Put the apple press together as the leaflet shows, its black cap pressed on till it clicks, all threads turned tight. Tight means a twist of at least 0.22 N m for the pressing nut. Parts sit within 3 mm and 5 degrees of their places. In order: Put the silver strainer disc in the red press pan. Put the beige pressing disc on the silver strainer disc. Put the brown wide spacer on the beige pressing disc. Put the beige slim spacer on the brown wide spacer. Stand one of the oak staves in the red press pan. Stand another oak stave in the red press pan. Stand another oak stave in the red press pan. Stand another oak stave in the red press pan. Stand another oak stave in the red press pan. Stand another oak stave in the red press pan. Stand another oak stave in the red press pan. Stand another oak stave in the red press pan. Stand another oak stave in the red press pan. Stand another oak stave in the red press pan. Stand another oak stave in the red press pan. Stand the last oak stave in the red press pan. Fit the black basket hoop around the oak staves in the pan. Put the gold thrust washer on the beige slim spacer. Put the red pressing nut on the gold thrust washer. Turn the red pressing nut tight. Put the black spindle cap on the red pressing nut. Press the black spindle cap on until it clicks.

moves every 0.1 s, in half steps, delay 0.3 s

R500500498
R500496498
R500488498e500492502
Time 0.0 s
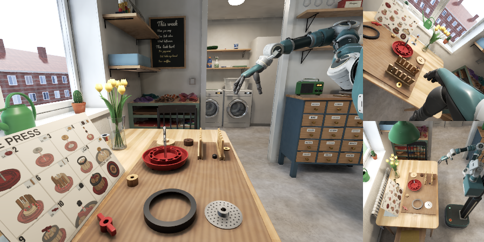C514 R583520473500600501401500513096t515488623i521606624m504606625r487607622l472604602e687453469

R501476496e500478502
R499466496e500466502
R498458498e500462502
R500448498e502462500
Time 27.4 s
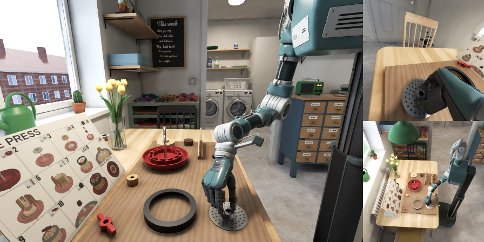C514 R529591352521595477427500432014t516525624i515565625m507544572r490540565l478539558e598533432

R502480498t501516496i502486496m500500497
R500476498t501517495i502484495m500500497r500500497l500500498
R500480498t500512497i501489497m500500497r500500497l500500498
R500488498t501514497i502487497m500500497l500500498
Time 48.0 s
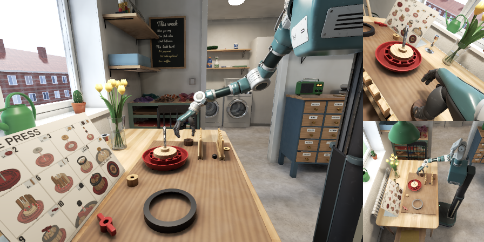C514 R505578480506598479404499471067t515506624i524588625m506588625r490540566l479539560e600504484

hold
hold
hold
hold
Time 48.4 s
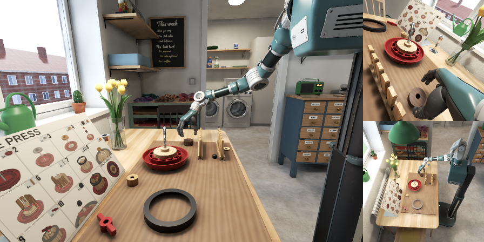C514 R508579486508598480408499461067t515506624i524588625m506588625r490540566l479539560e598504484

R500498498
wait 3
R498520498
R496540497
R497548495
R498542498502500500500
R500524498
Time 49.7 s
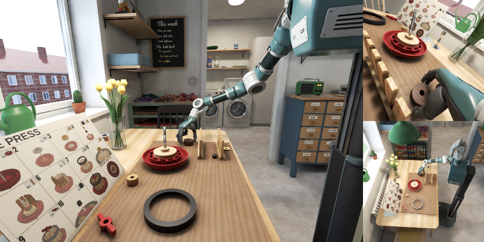C514 R507590486508598481408500461067t515506624i524588625m506588625r490540566l479539560e593508479

Ri500495500m500495500
Rt500505500i500495500m500495500
Rt500505500i500495500m500495500
Ri500495500m500495500
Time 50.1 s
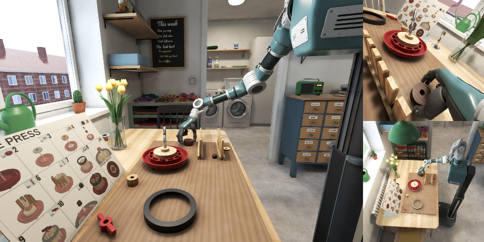C514 R508590486508598481408500461061t515509624i524585625m506585625r490540566l479539560e593508479

Rt500499500i500495500m500495500
Rt500501500i500499500m500499500
Rt500507500i500498500m500498499r500500499l500500499
Rt501514499i500497500m500497499r500500497l500500497
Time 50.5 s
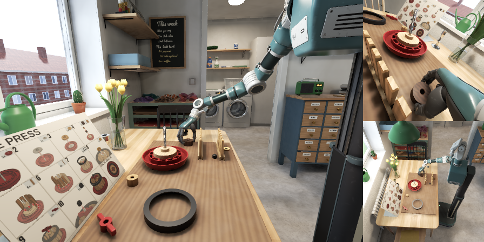C514 R508590486508598481408500461051t515513624i524580625m506579626r490540566l479539560e593508479

R501494496t501515498i499495499m500495498
R499470492i499494499r500500497
R494442485i499492499m500492499r500500497l501501498
R482428463l501501498e514474525
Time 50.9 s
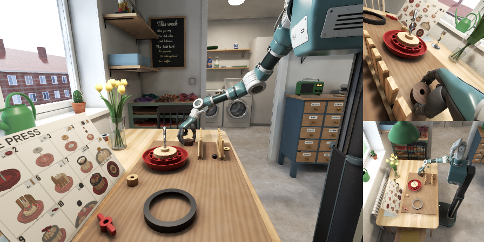C514 R508590486508598481408500461050t515514624i524579626m506579625r490540565l479539559e593508479

R468428438m500493499r500500497l501501498e501478518
R460430424t500514498r500501497l500500498e490484512
R459432420
R461432420r500501497l500500498
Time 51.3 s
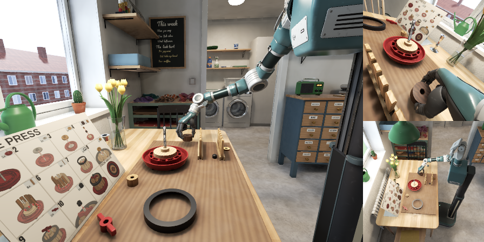C514 R505578480508598481408500461049t515515624i524579625m506578625r490540561l479540555e596503484

R460432422
R460432422
R460432422498498500500r500501499l500501498
R461432420
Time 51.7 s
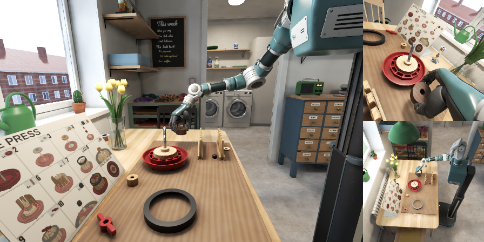C514 R497565466508598481408500461049t515515624i524579625m506578625r490541558l479540553e594502485

R460432422500500500500
R460434422r499501499
R462440425
R471476442
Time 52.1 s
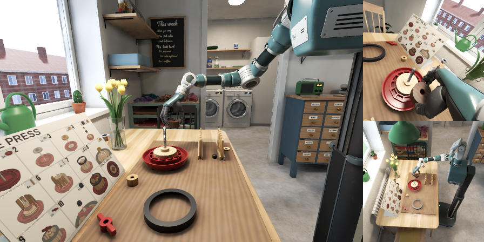C514 R487551449508598481408500461049t515515624i524579625m506578625r490542557l478541551e585501483

R484514465
R494522485
R499508494
hold
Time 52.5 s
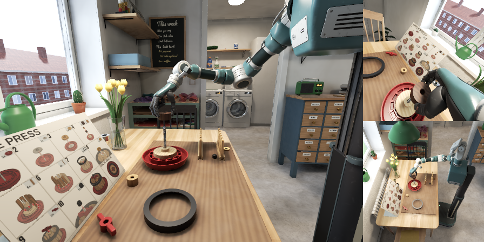C514 R479541434508598481408500461049t515515624i524579625m506578625r489543556l478541551e574502478

R501500496
hold
hold
hold
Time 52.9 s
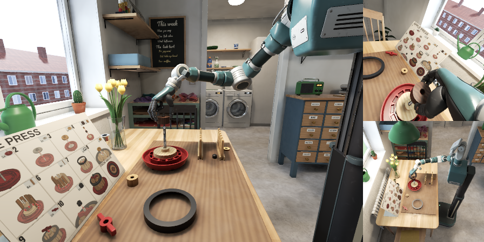C514 R478543433508598481408500461049t515515624i524579625m506578625r489543556l478541551e574503477

R504514499500500502500
R506526499
R506532499500500502500
R502534498
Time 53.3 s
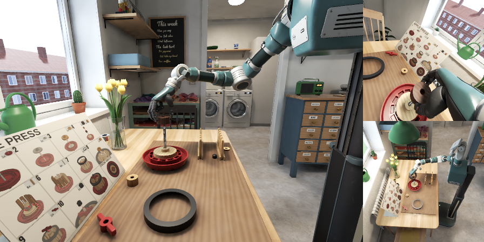C514 R478545433507598480408499461049t515515624i524579625m506578625r489543556l478541551e574503477

R500548498
R501564496t502514498
R501578496
R500582498
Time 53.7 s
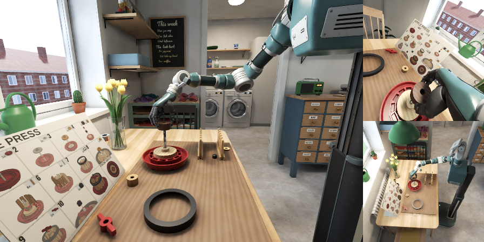C514 R479551433507598480408498461049t515515624i524579625m506578625r489543556l478541551e576505476

R501570496
R501550496
R501526496
hold
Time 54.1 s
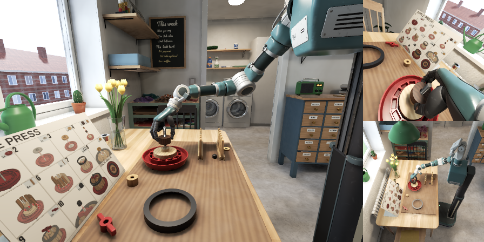C514 R479570433507598480408499461049t516514624i524578625m506578625r489543556l478541551e576510470

hold
Rt500511499i500495499m500496499
Rt500504500i500498500m500499500
Rt500499500i500501500m500501500
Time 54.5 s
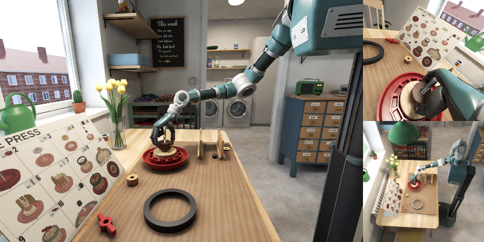C514 R479573433507598480408498461049t516514624i524578625m506577625r489543556l478541551e576511469

Rt500499500i500502500m500502500
Rt500499500i500502500m500502500
R502498498t500498500i500503500m500503500
Rt500496500i500505500m500506500r500499501l500499501
Rr501497503
Rt500498500r500498506l500499504
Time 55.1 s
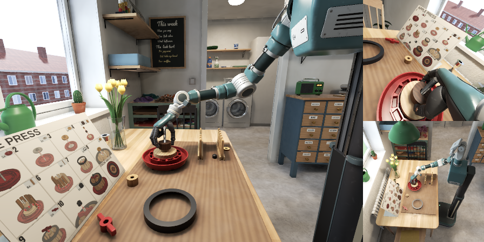C514 R479573433507598480408499461054t515511624i524580625m506580625r489543556l478541551e576511469

Rr500499504
R502494498r500500503l501499506
R503470496r500500502
R500442498r500500502l501499504
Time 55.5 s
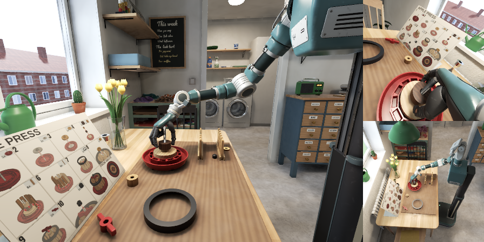C514 R479573433507598480408498461061t515508624i524584625m506585625r490540560l478540553e576511469

R500416498r500500502
R501404494t500504500i500497500m500497500r500500503
R491406480502500500500t500506500i500495500m500495500r500500503
R480418460504502501500
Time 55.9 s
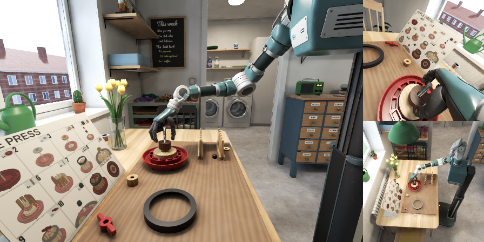C514 R479565433507598480408498461062t515508624i524585625m506585625r490540563l479539558e576510471

R466454436508506501500t500504500i500498500m500498500e453492480
R457494418512510502500t500501500i500499500m500499500
R452522413512512502500t500503500i500498500m500498500
R451534415512512504500t500507500i499495500m500496500r500500498l500500498
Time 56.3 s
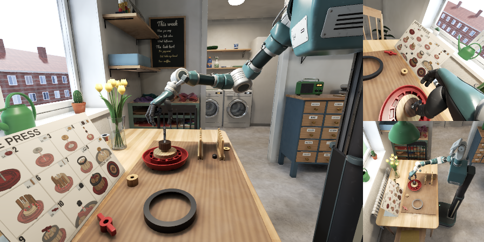C514 R475546428505598482407498463052t515513624i524580625m506580625r490540566l479539559e573506474

R453540415512510504500t499500500i500499500m501500500r500501500l500500501
R455540415512510504500t500498500i500501500r500500501l500500501
R457546420512510504500m500502500r500500501
R460554426512510504500t500498500
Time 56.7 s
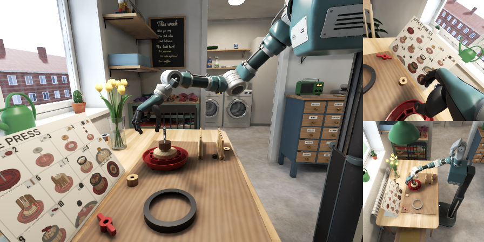C514 R465552410503600490405500470045t515518624i523577625m506578625r490540565l479539558e561508462

R469570442510506504500
R480584460506504503500
R491582480
R499566494
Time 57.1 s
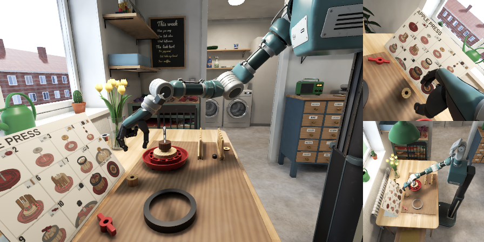C514 R455562394501600498403500477050t515515624i524579625m506579625r490540566l478539560e551510444

R502538500
R502514500500500500500
R502502498
hold
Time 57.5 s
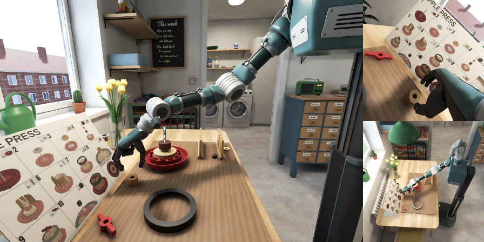C514 R453578391500600500402500478050t515515624i524579625m506579625r490540566l478539560e549512433

R502500498
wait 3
R500522498
R498542498e486490486
R500550498e480484487
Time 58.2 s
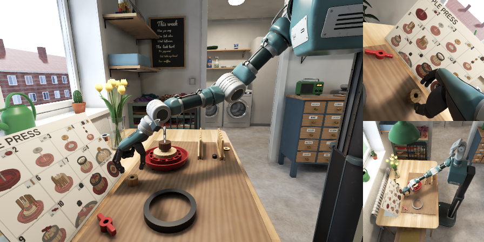C514 R453579391500600500403500478050t515515624i524579625m506579625r490540566l478539560e549512432

R500540500e482484487
R502524500e490490488
Re495496495
hold
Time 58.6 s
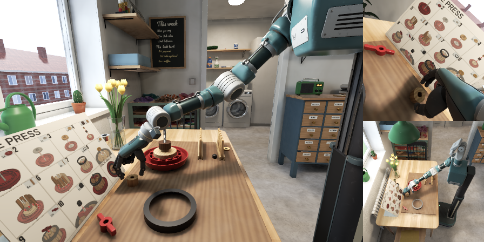C514 R453588391500600500403500478050t515515624i524579625m506579625r490540566l478539560e546510429

Rt500503500i500497500m500498500
R502500498t500505500i500495500m500495500
Rt500505500
Rt500504500i500495500m500496500
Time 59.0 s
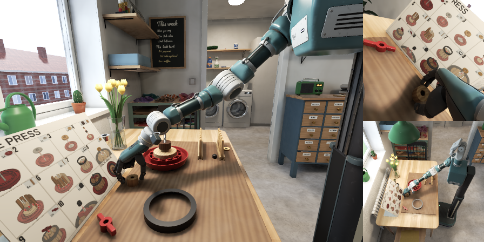C514 R453589391500600500403500478049t515515624i524579625m506579625r490540566l478539560e546510429

Rt500504500i500495500m500496500
Ri500495500m500496500
Rt500504500i500495500m500496500
Rt500499500i500501500m500496500
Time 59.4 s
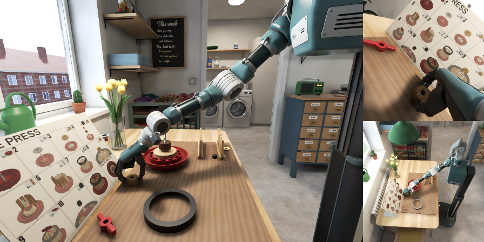C514 R453590391500600500403500478038t515520624i524572625m506574625r490540566l478539560e546510429

Rt500501500i500499500m501500500
Rt500505499i499497499m500499499r500500499l500500499
Rt501511498i499495499m500498499r500500497l501500497
Rt500508499i500496500
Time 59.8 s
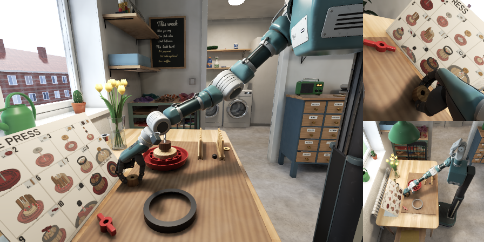C514 R453590391500600500403500478036t515520625i524571626m506570625r490540566l478539560e546510429

R500494498r500500497
R500470498t501507499i500495499m500497499r500500497l501500497e494490523
R502444500t501509498i499494498m500495499e495486544
R506422503t501510498r500500497e499484553
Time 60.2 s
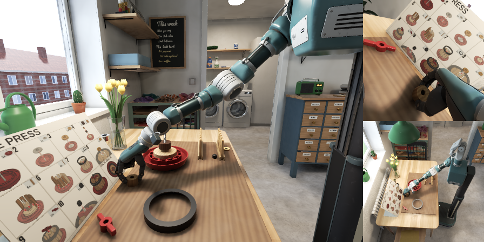C514 R453590391500600500403500478034t515522624i524570626m506571625r490540563l479539557e546510429

R509408508i499494499m500495499r500500497l500500498
R519406521t501512498i499493499m500495499l500500498
R528414537t501513498r500501497l500501498
R536428555
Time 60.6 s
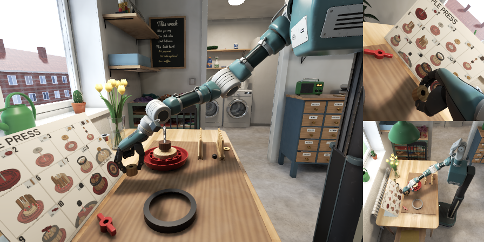C514 R453577391500600500402500478033t515522624i524570625m506570625r490540560l479539555e545508437

R542440566l500501499
R547450573
R549454573m500494498r500501499l500501499
R549456573
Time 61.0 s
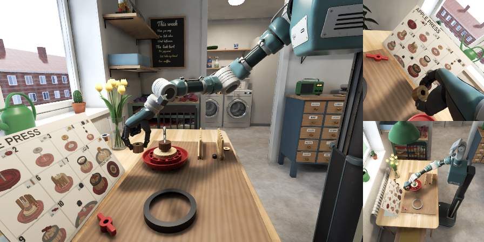C514 R459559401500600500402499478033t515522624i524570626m506570625r490541557l479540552e550505452

R549456571
R549456573t502512497r499501499l500501499
R545460570
R536478555
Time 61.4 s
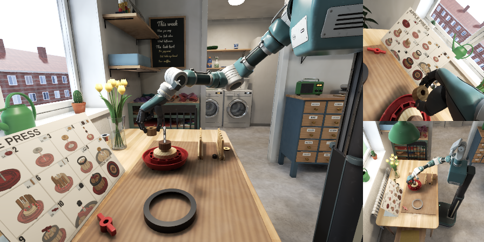C514 R469549417499600500402499478033t515522625i524570626m506570625r490541557l479541551e560502468

R525500535t501510498i499494499m500496499r500501500
R512506514t501509499
R504502503
Rl500500501
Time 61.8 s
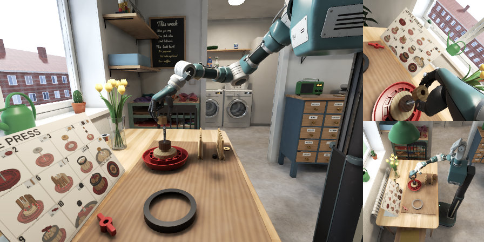C514 R478543431500600500402500478033t516522624i524570626m506570625r490542556l478542551e570497480

R502500498i499495499
hold
hold
hold
R502512500501500504500
